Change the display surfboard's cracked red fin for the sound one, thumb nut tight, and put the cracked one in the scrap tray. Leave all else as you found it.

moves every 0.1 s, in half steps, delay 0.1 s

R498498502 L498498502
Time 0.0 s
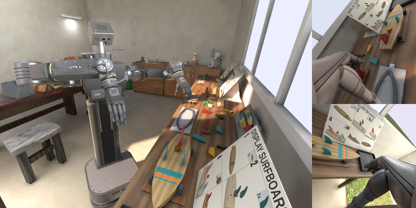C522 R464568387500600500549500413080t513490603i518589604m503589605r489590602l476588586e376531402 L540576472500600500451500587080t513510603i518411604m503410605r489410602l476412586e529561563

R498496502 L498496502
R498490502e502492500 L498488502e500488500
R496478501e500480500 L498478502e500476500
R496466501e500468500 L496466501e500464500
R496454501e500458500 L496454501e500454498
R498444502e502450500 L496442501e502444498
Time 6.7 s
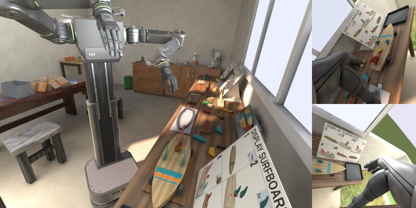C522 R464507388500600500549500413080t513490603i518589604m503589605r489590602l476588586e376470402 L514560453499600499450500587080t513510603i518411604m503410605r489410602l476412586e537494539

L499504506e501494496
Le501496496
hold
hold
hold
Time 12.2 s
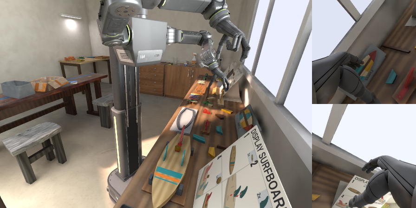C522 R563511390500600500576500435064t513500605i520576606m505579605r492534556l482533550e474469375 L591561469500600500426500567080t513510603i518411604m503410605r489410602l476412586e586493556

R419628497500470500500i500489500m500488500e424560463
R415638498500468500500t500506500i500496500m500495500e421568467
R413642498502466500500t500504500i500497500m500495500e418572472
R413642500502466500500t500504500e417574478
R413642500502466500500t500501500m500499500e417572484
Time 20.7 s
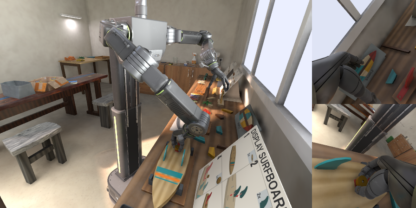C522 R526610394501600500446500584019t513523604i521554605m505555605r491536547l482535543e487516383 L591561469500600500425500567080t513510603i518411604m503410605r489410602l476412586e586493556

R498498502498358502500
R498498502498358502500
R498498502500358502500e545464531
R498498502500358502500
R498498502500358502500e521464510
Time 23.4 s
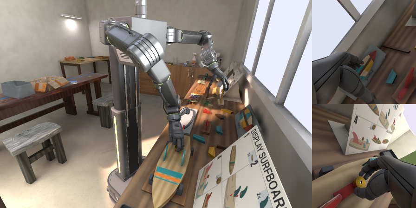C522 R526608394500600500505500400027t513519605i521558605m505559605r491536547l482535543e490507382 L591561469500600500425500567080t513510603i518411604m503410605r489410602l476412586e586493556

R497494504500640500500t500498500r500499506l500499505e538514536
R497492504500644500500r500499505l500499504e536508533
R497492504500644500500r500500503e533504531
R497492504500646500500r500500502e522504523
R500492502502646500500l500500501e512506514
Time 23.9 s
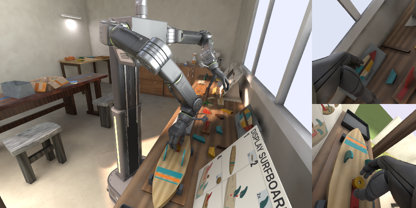C522 R526607394500600499419500441034t513516604i520562605m505563606r492535553l482533548e497510388 L591561469500600500425500567080t513510603i518411604m503410605r489410602l476412586e586493556

R500492502502646500500e494516501
R500492500500646498500r500500501e482518488
R498496498500646500500l501500501
R498496498500646498500
R496498497502646498500r500499501
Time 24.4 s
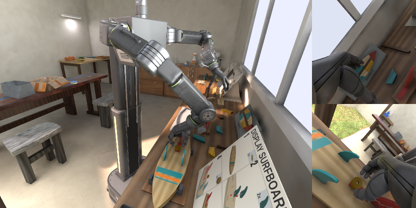C522 R526606394500600499408500539034t513516604i520562605m505563606r492534555l482533549e495512388 L591561469500600500425500567080t513510603i518411604m503410605r489410602l476412586e586493556

R496498497500646498500
R496500497502646500500
R496500497502646500500
R497498495502646498500l500499500
R496498497500646498500e399478452
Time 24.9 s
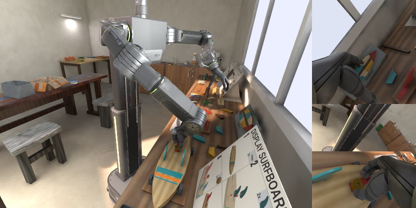C522 R526606394499600499486501599034t513516604i520562605m505563606r492534556l482533550e480514378 L591561469500600500425500567080t513510603i518411604m503410605r489410602l476412586e586493556

R496496497500648498500
R496498499500648498500
R496500501501648496500
R498502502503646496500
R498500500503646494500e529454499
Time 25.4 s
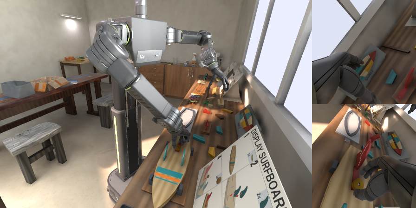C522 R526606394499600499578501562034t513516604i520562605m505563606r492533556l482532550e463507370 L591561469500600500425500567080t513510603i518411604m503410605r489410602l476412586e586493556

R497502495501646496500e518490503
R491506492498646500500e485538503
R485510493497646504500e476574510
R482508497499646506500e490586519
R484506497499644504500e515580527
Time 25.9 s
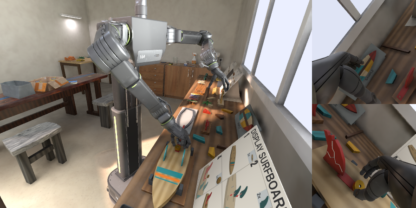C522 R527607394502600501593499464034t513516604i520562605m505563606r492533556l482532550e464507370 L591561469500600500425500567080t513510603i518411604m503410605r489410602l476412586e586493556

R490506500499638504500e536572533
R494508501498618502500e542564536
R493512503498590502500e537552531
R494510501496558501500
R494506501
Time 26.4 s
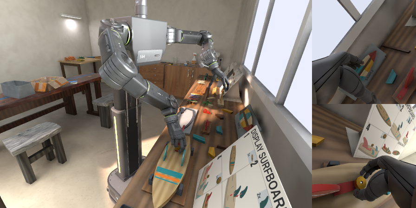C522 R526609394501600501535501406034t513516604i520562605m505563606r492533556l482532550e468521376 L591561469500600500426500567080t513510603i518411604m503410605r489410602l476412586e586493556

hold
hold
hold
R500500500t500503500i500497500m500497500
R502500500t500505500i500495500m500494500
Ri500495500
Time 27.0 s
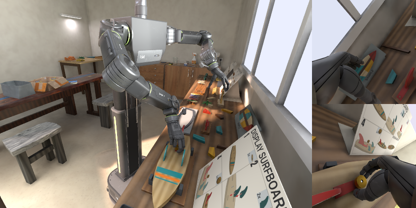C522 R526609394500600500527500404033t513517605i520562605m505562606r492533556l482532550e470523378 L591561469500600500425500567080t513510603i518411604m503410605r489410602l476412586e586493556

Rt500504500i500495500m500494500
Rt500504500i500495500m500494500
R498498502500494500500t499500500i500495500m500497500
R498498502500468500500t500501500i500498500m500498499
R498500502500436500500t500508498i499497499m500495498r500500499e477470479
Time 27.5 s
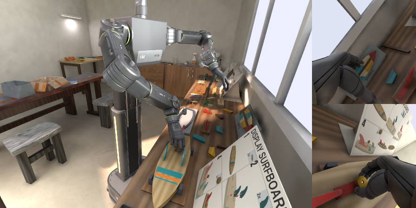C522 R526610394500600500528500404022t513521605i520555606m505556606r492533556l482532550e470523378 L591561469500600500425500567080t513510603i518411604m503410605r489410602l476412586e586493556

R498500502502408500500t501516496i499494498m500493497r500500497l501500498e454468473
R496498501502392500500t501520494i499492497m499491496e434472471
R496498499500390500500
R496498499500394498500i499492497m500490496r500500498l501500498e437474478
R496498499500398498500r500500498e452474483
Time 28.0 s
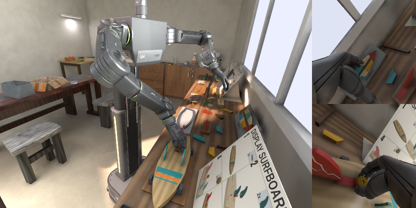C522 R526610394499600500577501436019t514522604i520554605m505555605r492533553l483532548e462518373 L591561469500600500425500567080t513510603i518411604m503410605r489410602l476412586e586493556

R498498500500402498500r500500498l500500498
R498498500500404498500
R498496500500404500500t499519494r500500498l500500498
R498496500500406500500
R498496498500406500500
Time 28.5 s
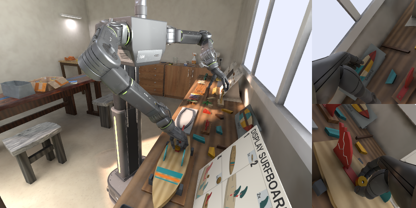C522 R526610394500600500600500501019t514522604i520553605m506555605r492533551l482533546e457511370 L591561469500600500425500567080t513510603i518411604m503410605r489410602l476412586e586493556

R498498498500406500500r500501498l500501499
R498498498500404500500e559478511
R500496500500404500500e552494514
R500496500500404502500e544512514
R498498500500404502500e535526517
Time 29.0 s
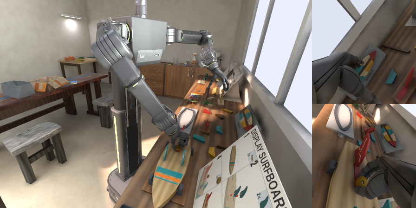C522 R526610394501600500578499563019t513522604i520553605m506555605r492534548l482533544e467505371 L591561469500600500425500567080t513510603i518411604m503410605r489410602l476412586e586493556

R498498500500404502500e535538519
R500498500500398502500e532548526
R500498500498390502500
R498498500498378502500
R500498500498370502500
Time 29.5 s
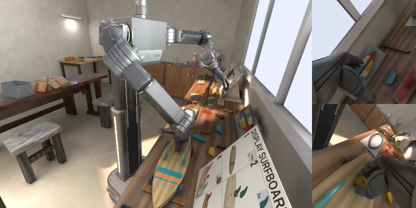C522 R526610394500600500518500598019t513522604i520553605m506555605r492534548l482534544e474512375 L591561469500600500425500567080t513510603i518411604m503410605r489410602l476412586e586493556

R500498500500364502500
R500498502500362502500
R500498502500360502500
R500498502500358502500
R500498502500358502500
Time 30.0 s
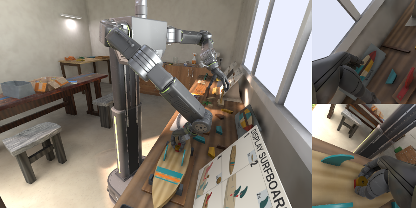C522 R526610393501600500430501572019t513522604i520553605m506555605r492534548l482534544e491516386 L591561469500600500425500567080t513510603i518411604m503410605r489410602l476412586e586493556

R499496504498358502500
R499498504498358500500
R500498502498358500500
R500498502500358500500e522468510
R498498502500358502500e505474497
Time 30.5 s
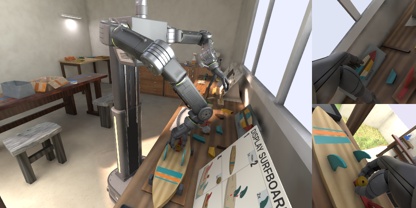C522 R526610393501600500402501480019t513522604i520553605m506555605r492534548l482534544e500511392 L591561469500600500425500567080t513510603i518411604m503410605r489410602l476412586e586493556

R498498502500358502500e485484481
R498498502500360500500e469494468
R497498504500360500500e453502457
R499498504500362498500
R499498504500372498500e458488462
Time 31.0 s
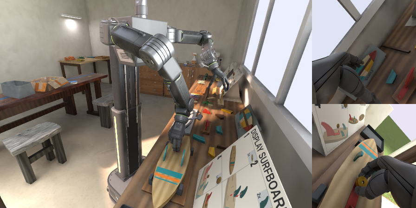C522 R526609393500600500464500407019t513522604i520553605m506555605r492534548l482534544e497507388 L591561469500600500426500567080t513510603i518411604m503410605r489410602l476412586e586493556

R499498506500390498500e451494460
R497498506500426500500
R497498504500460500500
hold
Re491502494
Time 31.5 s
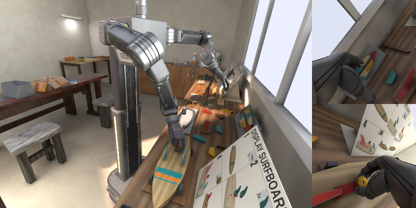C522 R526609393500600500532500405019t513522604i520553605m506555605r492534548l482534544e490506382 L591561469500600500425500567080t513510603i518411604m503410605r489410602l476412586e586493556

Rt502519494i498493498r500501499l500501499
hold
hold
R496498501t501510497i500496499m499495498
R496498501500502498500t499500500i501500500m500499500r500499501l500499501
R494492501500514500500t500499500i500501500m500501500
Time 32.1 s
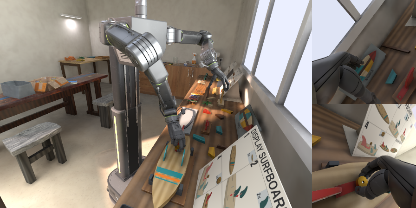C522 R526609394500600500534500406019t513523604i520554605m506555606r492535547l482535543e489506381 L591561469500600500425500567080t513510603i518411604m503410605r489410602l476412586e586493556

R494488501500532500500t500498500i500501500m500501500
R496488501500564500500t500498500i500502500m500502500
R496490501500594500500t500497500i500502500m500502500e523518521
R498492502500620500500t500495500i499506500m500506499r500500502l500500501e533522531
R497492504500634500500t500496500i499506500r500501504l500500503e542514536
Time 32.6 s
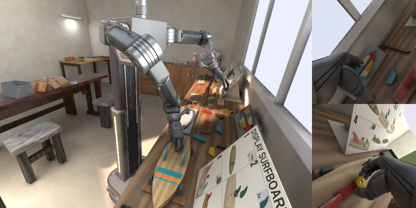C522 R526608393500600500505500400026t513519604i521557605m506559606r492534548l482534544e489508382 L591561469500600500425500567080t513510603i518411604m503410605r489410602l476412586e586493556

R497492504500642500500t500498500i499504500m500503500r500500504e542508536
R499492504500644500500i500501500r500499503l501499504e538502534
R499492504500646500500r500499502l501499503e531502528
R500492502500646500500r499500503l500500503e519504520
R500492500500646500500r500500502l500500501e504510509
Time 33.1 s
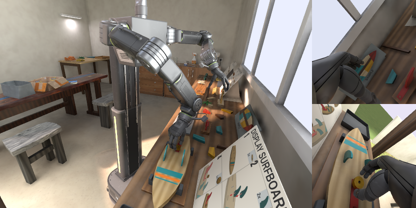C522 R526607394500600500419500441034t513516604i520563605m506563606r492533553l482533548e497510389 L591561469500600500425500567080t513510603i518411604m503410605r489410602l476412586e586493556

R500492500500646498500l500500501e487516493
R500494500500646498500r500500501e469522480
R498496500500646498500
R498498498502646500500
R496498497502646500500
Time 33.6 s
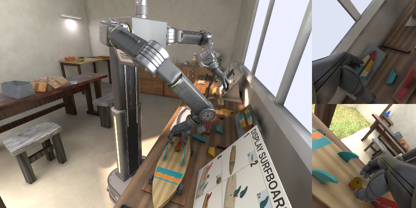C522 R526606395500600499408501539034t513516604i520562605m506563606r492533556l482533550e494512387 L591561469500600500425500567080t513510603i518411604m503410605r489410602l476412586e586493556

R496498497502646498500
R496498497500646498500
R496498497500646498500
R496498497500646498500
R496498497502648498500
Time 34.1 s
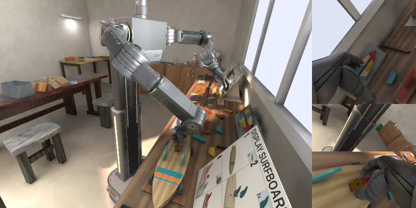C522 R526606395500600499486501599034t513516604i520562605m506563606r492533556l482533550e477513376 L591561469500600500426500567080t513510603i518411604m503410605r489410602l476412586e586493556

R498498498503648496500
R498500500501646496500
R500500502501644496500
R500500502503638496500e531434496
R498498500503632494500e536460503
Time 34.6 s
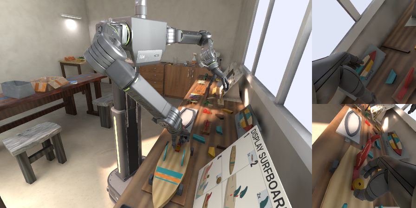C522 R526606394499600499578502563034t513516604i520562605m506563606r492533556l482533550e462506370 L591561469500600500425500567080t513510603i518411604m503410605r489410602l476412586e586493556

R493502493498632498500e506500501
R489506492498636502500e475550503
R487510495497640504500e455592510
R485508495499644506500e465610522
R487508495499642504500e496602532
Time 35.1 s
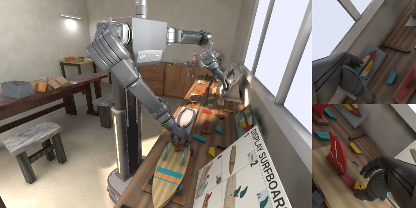C522 R528606394502600501596498472034t513516604i520562605m506563606r492533556l482533550e462508370 L591561469500600500426500567080t513510603i518411604m503410605r489410602l476412586e586493556

R488506498499636504500e527586538
R492508500498616502500e540566538
R494512501498586502500e547538529
R496510501498554502500e543514520
Re531502510
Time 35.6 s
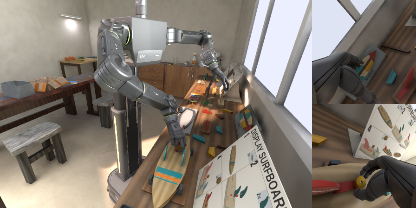C522 R526608394500600501539501408034t513516604i520562605m506563606r492533556l482533550e465524376 L591561469500600500425500567080t513510603i518411604m503410605r489410602l476412586e586493556

hold
R498498500498504500500
hold
hold
Rt500503500i500496500m500496500
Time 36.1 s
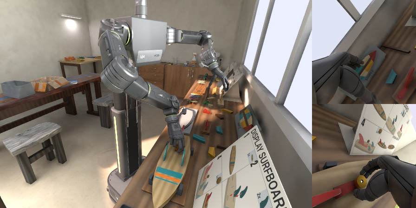C522 R526609394500600500527500404034t513516604i520562605m506563606r492533556l482533550e469524378 L591561469500600500426500567080t513510603i518411604m503410605r489410602l476412586e586493556

R500500500500498500500t500505500i500495500m500494500
Rt500505500i500495500m500494499
Rt500504500i500495500m500494499
Rt500504500i500495500m500494500
R498498502500494500500t500499500i500495500m499500500
